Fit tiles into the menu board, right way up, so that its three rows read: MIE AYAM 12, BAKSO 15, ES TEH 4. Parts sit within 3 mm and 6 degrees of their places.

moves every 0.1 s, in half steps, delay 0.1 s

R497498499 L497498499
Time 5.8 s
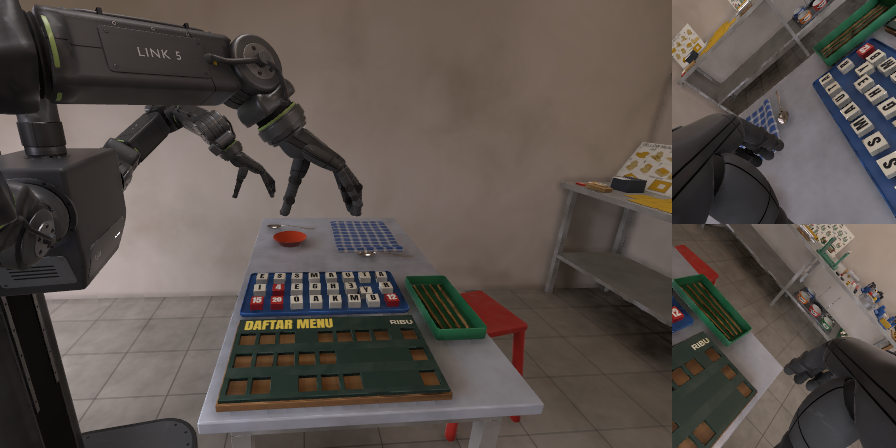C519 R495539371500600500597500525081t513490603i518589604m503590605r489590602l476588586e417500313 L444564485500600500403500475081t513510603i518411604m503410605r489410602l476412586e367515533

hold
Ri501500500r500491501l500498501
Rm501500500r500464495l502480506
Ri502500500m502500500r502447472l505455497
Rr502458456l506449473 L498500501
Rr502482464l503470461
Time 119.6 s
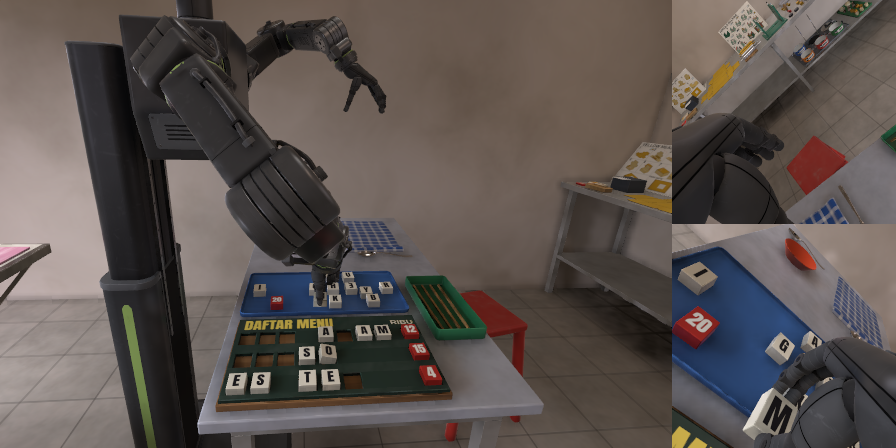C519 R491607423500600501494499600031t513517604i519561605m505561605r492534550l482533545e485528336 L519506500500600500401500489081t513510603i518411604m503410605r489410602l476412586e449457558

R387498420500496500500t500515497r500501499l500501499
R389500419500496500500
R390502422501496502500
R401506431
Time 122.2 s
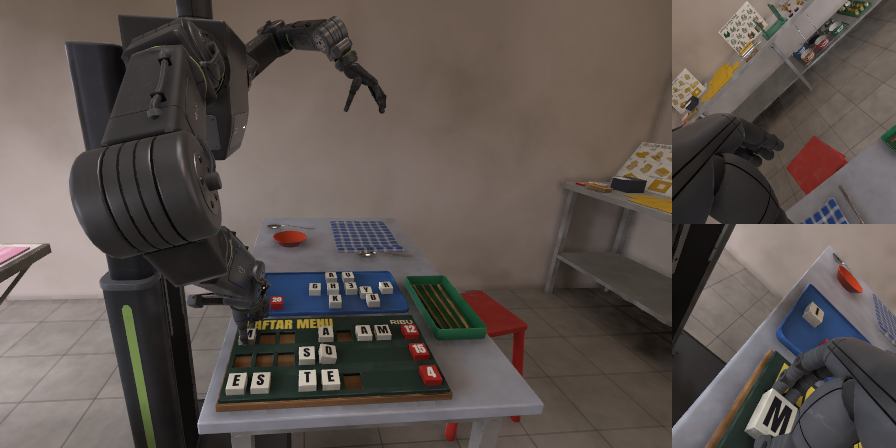C519 R458615399500600500491500600033t512516605i520561605m505561605r492535547l482535543e461523320 L519506500500600500401500489081t513510603i518411604m503410605r489410602l476412586e450457558

R500480500t500499500i500503500m500503500
R504466503500504500500t500498500i500503500m500503500
R520464514500516500500t500496500i500505500m500505500r500500502l500500501
R544472530500530500500r500499503l501498503
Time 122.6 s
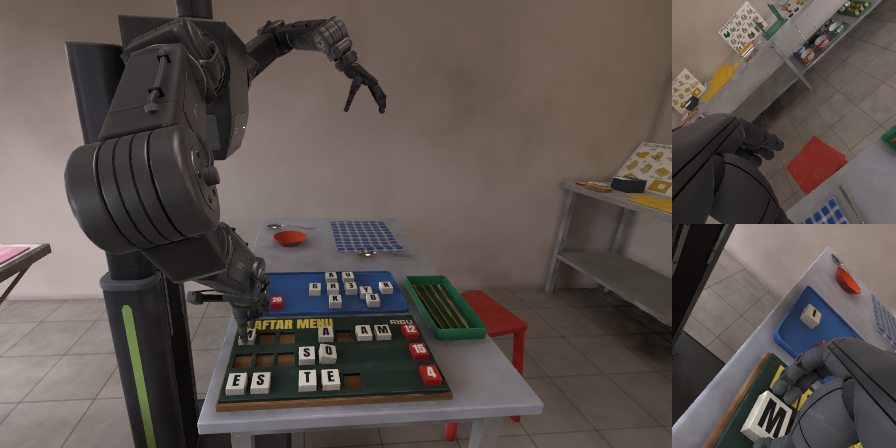C519 R458612399500600500492500600038t512514605i520564605m505564606r492535547l482535543e461521319 L519506500500600500401500489081t513510603i518411604m503410605r489410602l476412586e450457558

R572482547499548498500r500497504l500498504
R596488560499562498500r500499505
R609490567499572498500e496564533
R614492569502576499500r500501503l501500501
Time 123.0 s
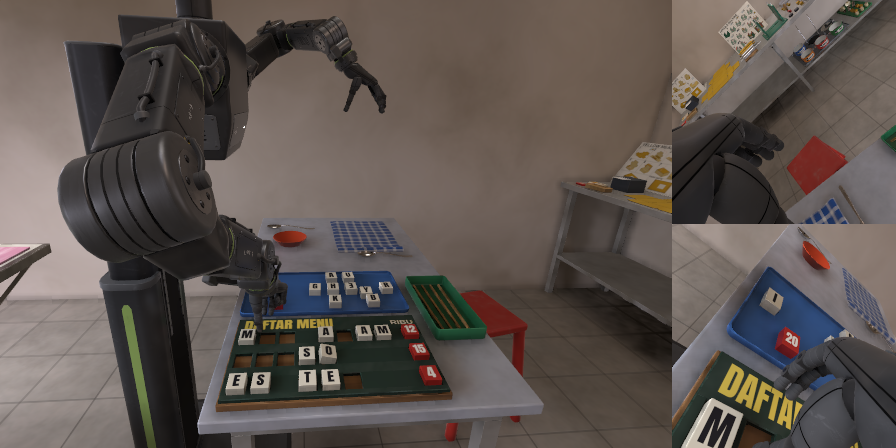C519 R468609405499600500514500599045t512511605i520568605m505568606r492533552l482533547e460524320 L519506500500600500401500489081t513510603i518411604m503410605r489410602l476412586e450457558

R616496572501578497500l501500503
R616498572501578497500l500500501
R616500572499578498500r500500501l500500501
R616502572501576497500l500500501
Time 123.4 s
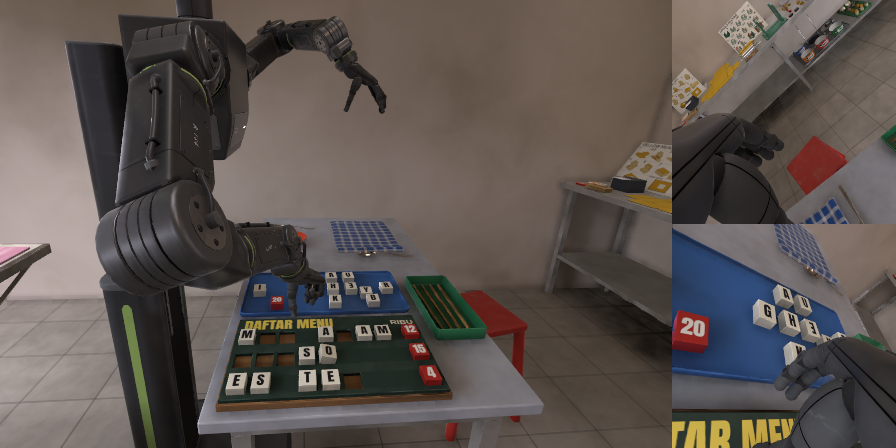C519 R487608417499600500554501584045t512511605i520568605m505568606r492534555l482533549e460537329 L519506500500600500401500489081t513510603i518411604m503410605r489410602l476412586e450457558

R615504570501576497500
R613506571499576498500e519584624
R615508570499578498500e527576636
R613510571499576498500e531564645
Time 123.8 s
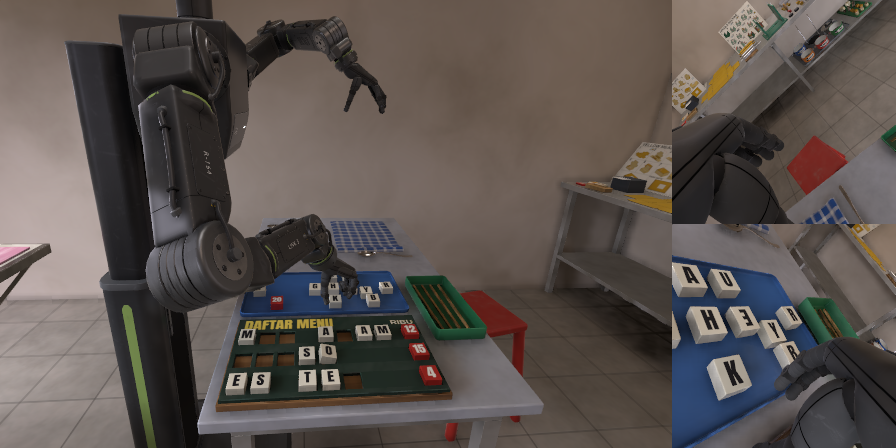C519 R506609429499600500585501553045t512511605i520568605m505568606r492534556l482533550e461552346 L519506500500600500401500489081t513510603i518411604m503410605r489410602l476412586e450457558

R602512566499568498500e531548639
R584514557499556498500
R553510536499538498500
hold
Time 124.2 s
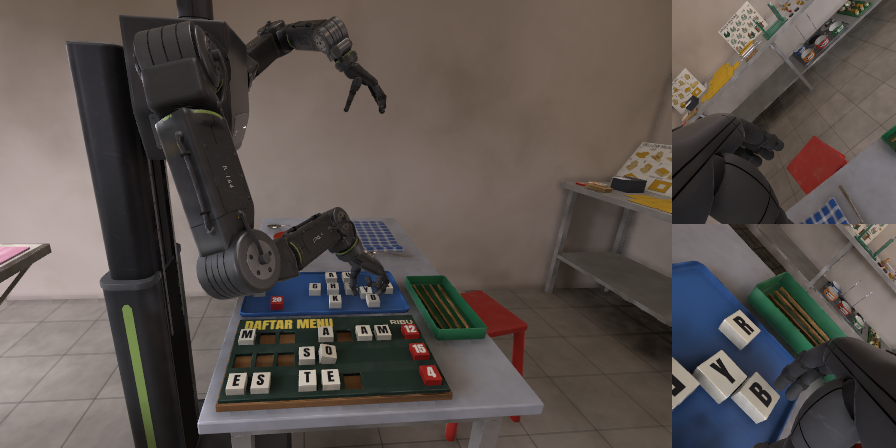C519 R523611440499600500599501516045t512511605i520568605m505568606r492534556l482533550e466561368 L519506500500600500401500489081t513510603i518411604m503410605r489410602l476412586e450457558

R507500505
hold
hold
hold
